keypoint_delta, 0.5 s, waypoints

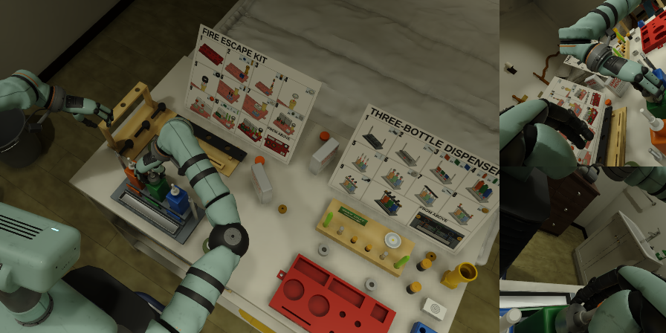R -269 1035 492, 0 100 0, -98 0 -20, 27, tips 13 17 105, 21 56 106, 5 56 106. L -396 927 600, 21 98 3, -97 21 -12, 27, tips 12 -20 104, 20 -58 105, 5 -59 105. Base. Camera 1192, 0 89 45, 100 0 0

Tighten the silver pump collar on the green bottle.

R500501501481499475521500522t502523493i498491496m500491495 L500500500496501499505499500t500500500i500500500m500500499 B500500500
